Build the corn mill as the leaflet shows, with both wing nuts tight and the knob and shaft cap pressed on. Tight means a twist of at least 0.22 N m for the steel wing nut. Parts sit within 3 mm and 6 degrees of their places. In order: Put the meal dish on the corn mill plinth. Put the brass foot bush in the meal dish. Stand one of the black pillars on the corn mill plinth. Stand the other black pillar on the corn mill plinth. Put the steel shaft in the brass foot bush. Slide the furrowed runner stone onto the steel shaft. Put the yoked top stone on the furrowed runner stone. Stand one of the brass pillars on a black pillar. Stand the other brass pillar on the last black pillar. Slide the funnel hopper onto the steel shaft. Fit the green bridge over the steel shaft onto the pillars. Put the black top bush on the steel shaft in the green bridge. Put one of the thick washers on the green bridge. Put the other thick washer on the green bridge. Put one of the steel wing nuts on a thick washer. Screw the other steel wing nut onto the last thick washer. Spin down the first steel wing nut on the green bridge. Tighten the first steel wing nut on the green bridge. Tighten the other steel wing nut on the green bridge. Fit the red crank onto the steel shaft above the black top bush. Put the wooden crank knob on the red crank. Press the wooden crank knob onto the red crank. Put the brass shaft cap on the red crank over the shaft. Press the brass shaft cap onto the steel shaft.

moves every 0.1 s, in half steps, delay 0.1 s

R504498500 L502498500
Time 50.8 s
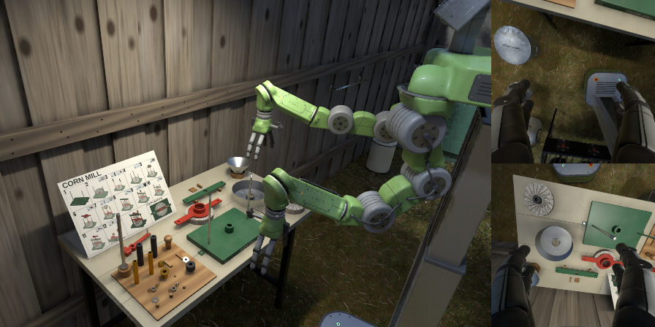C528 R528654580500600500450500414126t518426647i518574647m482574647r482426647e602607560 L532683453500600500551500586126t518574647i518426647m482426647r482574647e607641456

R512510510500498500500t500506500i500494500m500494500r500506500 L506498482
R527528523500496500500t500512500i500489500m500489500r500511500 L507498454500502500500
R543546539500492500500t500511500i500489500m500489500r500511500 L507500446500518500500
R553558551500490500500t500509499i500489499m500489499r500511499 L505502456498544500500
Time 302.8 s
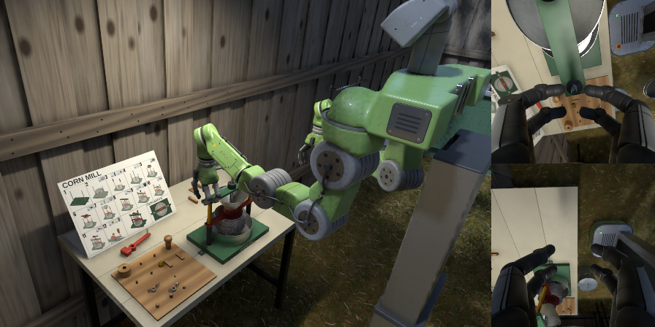C528 R586670584491599490575500434053t518465646i518535646m482535646r482465646e616624519 L476675511499600502555502417028t519523631i518479631m482481630r482519630e527624452

Li500499500
hold
hold
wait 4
L500486496
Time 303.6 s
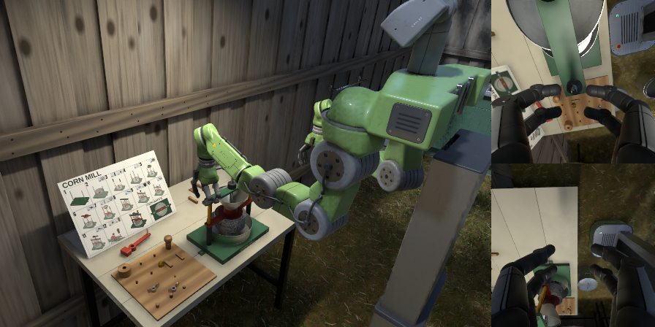C528 R586670584491599490575500434053t518465646i518535646m482535646r482465646e616624519 L476675511499600502555502417033t519524631i518476631m482476630r482524631e527624452

L500464496
L502452498
L502456498
L502468498
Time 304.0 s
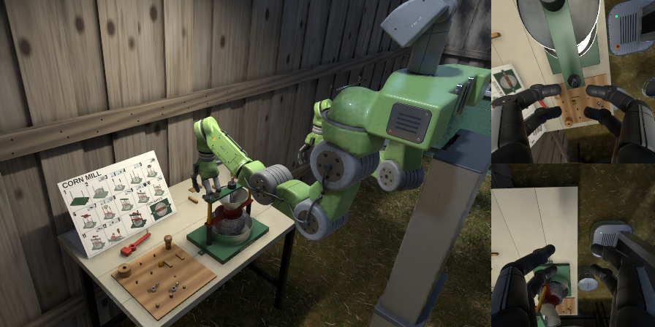C528 R586670584491599490575500434053t518465646i518535646m482535646r482465646e616624519 L476668511499600502555502417033t519524631i518476631m482476630r482524631e527620452

L500484498
hold
hold
hold
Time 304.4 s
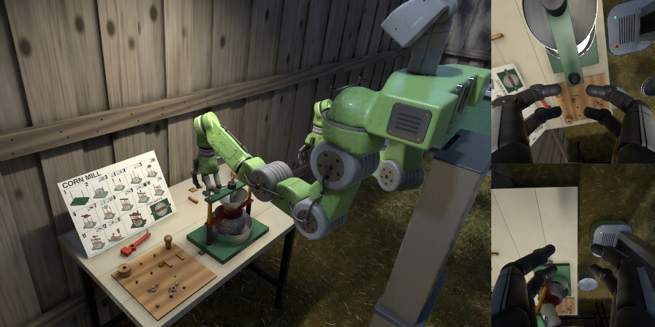C528 R586670584491599490575500434053t518465646i518535646m482535646r482465646e616624519 L476666511499600502555502417033t519524631i518476631m482476630r482524631e527618452

Lt500502502i500498502m500498502r500502502
Lt500511510i500488510m500488511r500512511
Lt500529516i500470516m500470517r500530517
Lt500539514i500462514m500462514r500538514
Lt500536506i500467507m500467507r500533507
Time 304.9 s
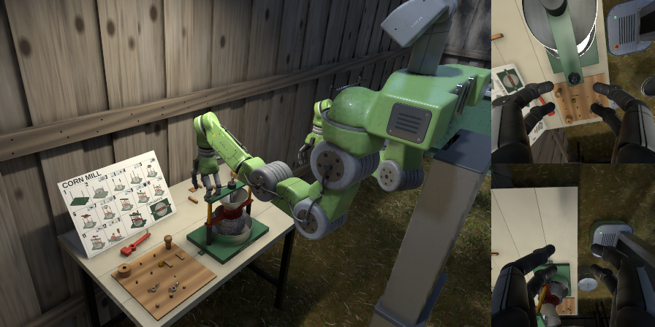C528 R586670584491599490575500434053t518465646i518535646m482535646r482465646e616624519 L476666511499600502555502417071t519543645i518456644m482456645r482544645e527618452

Lt500522500i500479500m500478500r500522500
Lt500511499i500488499m500488499r500512499
Lt500504499i500494499
Lr500502499
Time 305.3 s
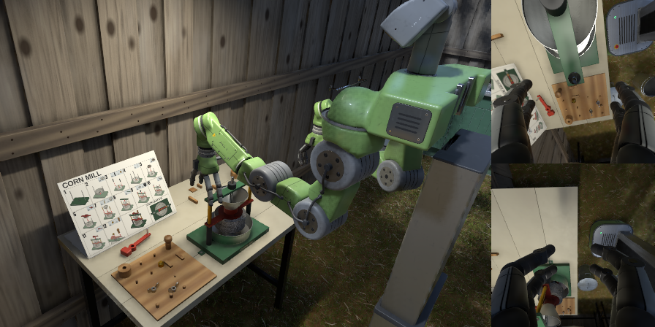C528 R586670584491599490575500434053t518465646i518535646m482535646r482465646e616624519 L476666511499600502555502417126t519574647i518427647m482427647r482573647e527618452

L496504484500498500500t500491500i500507500m500506500r500494500
L487516460500494500500t500487500i500512500m500512500r500488500
L479528438500492498500r500489500
L472540423498488498500t500492499i500510499m500510499r500490499
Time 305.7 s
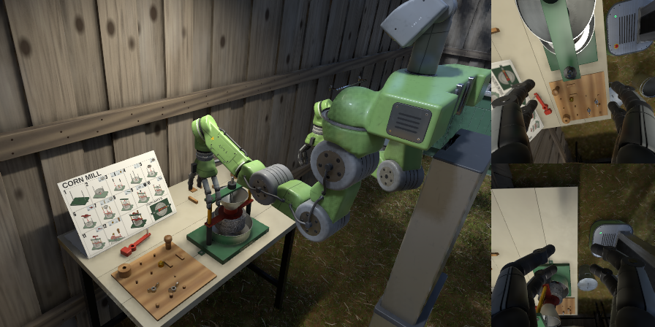C528 R586670584491599489575500434053t518465646i518535646m482535646r482465646e616624519 L475668506500600502558502418112t519564647i518435647m482435647r482565647e527619450

Re498498502 L470552419498486500500t500495499i500510499m500510499r500490499e499542460
L472562421498488500500t500495500i500511500m500511500r500489500
L474568425500488500500t500495500i500512500m500512500r500488500
L474570429500488500500t500493500i500512500m500512500r500488500
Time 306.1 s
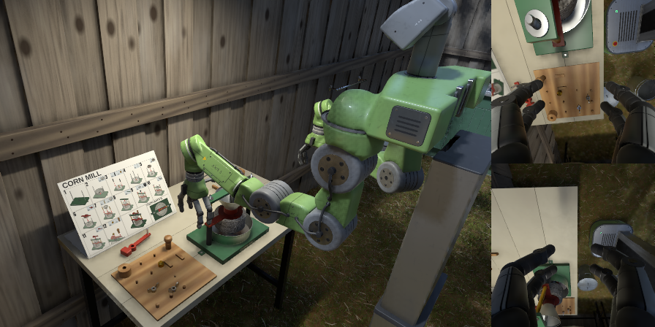C528 R586670584491599490575500434053t518465646i518535646m482535646r482465646e616624519 L468680489500600501565500424093t519556647i518447647m482447647r482553647e527627442

L476574431498486500500t500492500i500512500m500512500r500488500
L476574433498486502500t500492500i500512500m500512500r500488500
L476574435500488502500t500492500i500512500m500512500r500488500
L476574433500488502500t500492500i500512500m500512500r500488500
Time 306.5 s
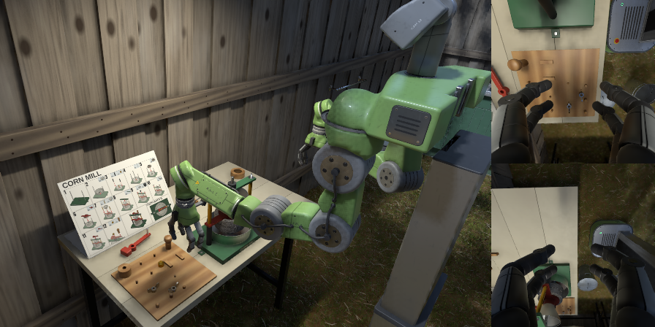C528 R586670584491599490575500434053t518465646i518535646m482535646r482465646e616624519 L463696475501600500572500431070t519547647i518461647m482461647r482539647e528635435

L476572435500488502500t500491500i500512500m500512500r500488500
L477570437500488502500t500489500i500512500m500512500r500488500
L481560444500490502500t500488500i500512500m500512500r500488500
L487544460500492502500t500488500i500511500m500511500r500489500
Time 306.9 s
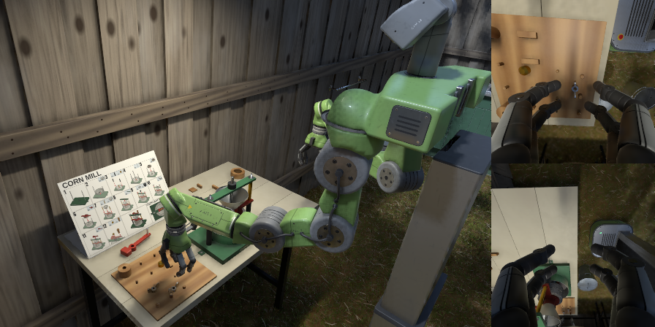C528 R586670584491599490575500434053t518465646i518535646m482535646r482465646e616624519 L458712461501600501578500437044t519535647i518475647m482475647r482525647e528641429

L493524476t500488500i500505500m500505500r500495500
L498508490500498502500t500488500i500504500m500505500r500496500
Lt500497499i500502499m500502499r500497499
Lt500497499i500509498m500509498r500491498
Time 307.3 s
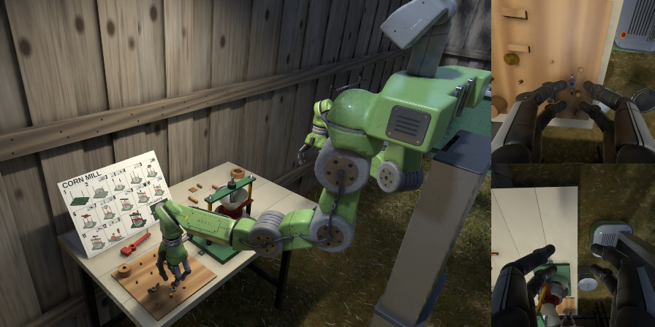C528 R586670584491599490575500434053t518465646i518535646m482535646r482465646e616624519 L456717457500600501580500440022t519521647i518483647m482483647r482517647e527643428

Lt500498500i500501500m500501500r500499500
hold
Lt500497501
Lt500499500i500501500m500501500r500499500
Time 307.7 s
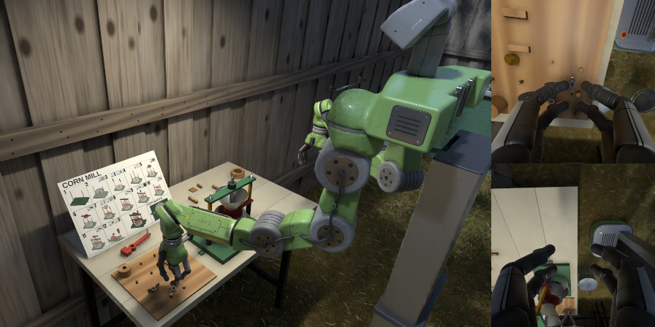C528 R586670584491599490575500434053t518465646i518535646m482535646r482465646e616624519 L456717457500600500580500440017t519518646i518486646m482486646r482514646e527643428

Lt500495498i500508497m500508497r500492497
L500508500t500498500i500499500m500499500r500501500
L500524500
L500532500498500500500
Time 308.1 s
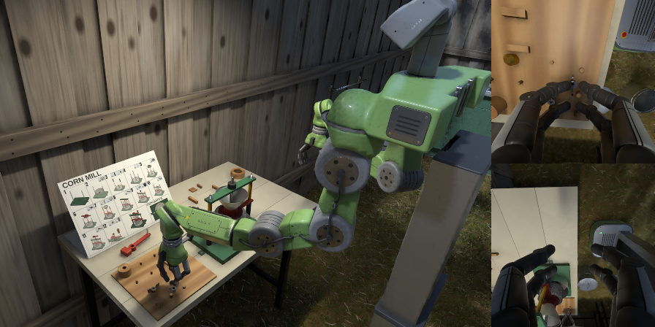C528 R586670584491599490575500434053t518465646i518535646m482535646r482465646e616624519 L456718457500600500580500440011t519515646i518488645m482488645r482512645e527644428

L502534500
L500530500
L502524498
L502514498
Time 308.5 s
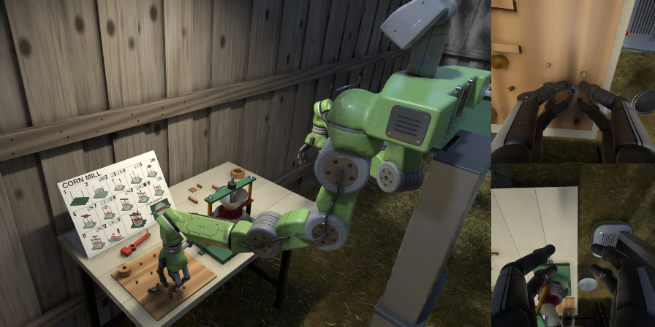C528 R586670584491599490575500434053t518465646i518535646m482535646r482465646e616624519 L456725457500600499580499440015t519516647i518484646m482485646r482515646e525645429

hold
hold
hold
hold
Lt500495500i500504500m500504500r500497501
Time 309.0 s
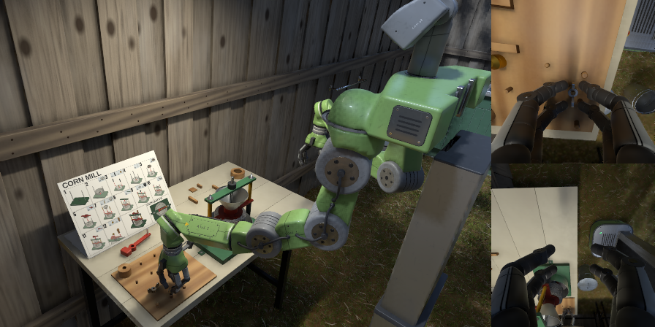C528 R586670584491599490575500434053t518465646i518535646m482535646r482465646e616624519 L456726457500600499580500440015t519516647i518484646m482485646r482515646e525645429

hold
Lt500495500i500505500m500505500
L502504498t500495500i500505500m500505500r500495500
Lt500495500i500505500m500505500r500495500
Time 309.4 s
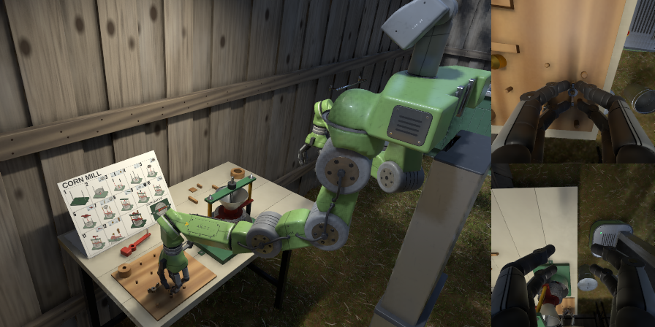C528 R586670584491599490575500434053t518465646i518535646m482535646r482465646e616624519 L456726457500600499580500440006t519510647i518488646m482489646r482514647e525645429

Lt500495500i500505500m500505500r500495500
Lt500500499i500500499m500505500r500495500
Lt500498499i500502499m500501500r500499500
Lt500488494i500516492m500514492r500486493
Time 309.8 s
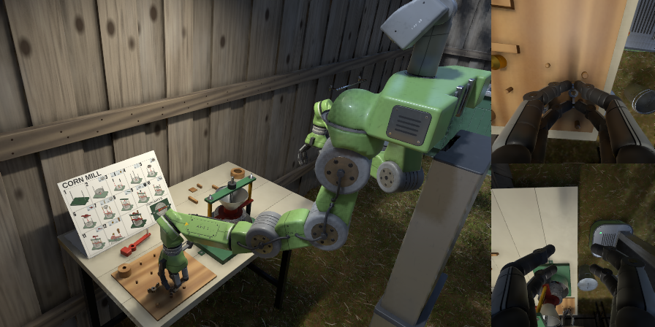C528 R586670584491599490575500434053t518465646i518535646m482535646r482465646e616624519 L456726457500600499580500440002t519508647i518490647m482493647r482510647e525645429

Lt500478488i500529483m500528482r500473484
Lt500472483i500538474m500537473r500464475
Lm500535475r500465476
Lt500474484i500537475r500466477
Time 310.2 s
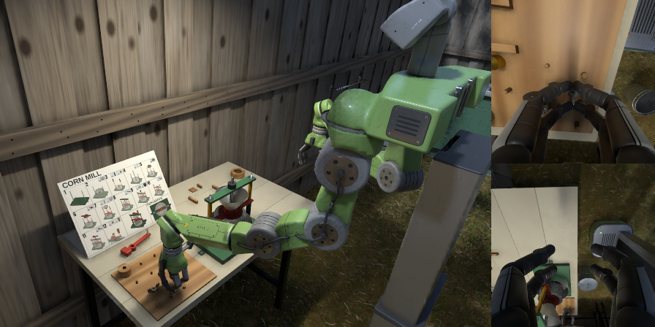C528 R586670584491599490575500434053t518465646i518535646m482535646r482465646e616624519 L456727457500600500580500440000t519505646i518492646m482494645r482508645e525645429

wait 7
L500492498
L500478498
L502468500
L502470500
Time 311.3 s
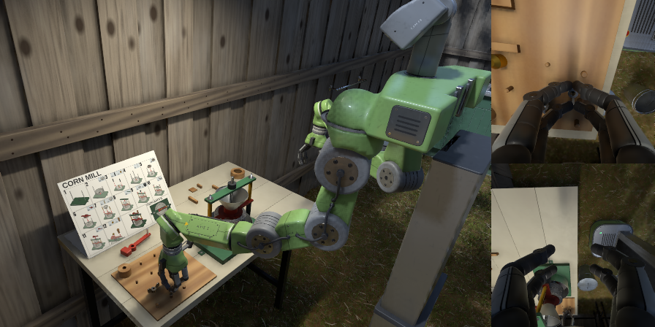C528 R586670584491599490575500434053t518465646i518535646m482535646r482465646e616624519 L456725457500600500580500440000t519505646i518492646m482494645r482508645e526645428

L502480498
hold
hold
hold
